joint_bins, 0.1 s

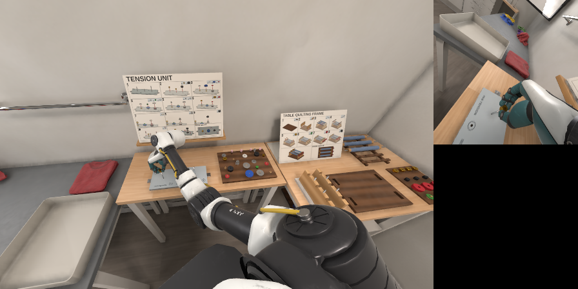R joints 41 -5 71 25 -87 -49, 605 -103 887, 0 0 -100, 57 82 0, 6, tips 16 37 124, 24 58 125, 5 59 125, -10 43 56, -22 42 51. Torso joints 375. Base. Head -37 41. Camera 71 -53 1483, 59 -45 -67, -60 -80 1

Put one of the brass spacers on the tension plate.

128 128 127 128 129 127 0 128 128 128 128 128 128 128 128 128 128 128 128 128 128 128 128 128 128 128 128 128
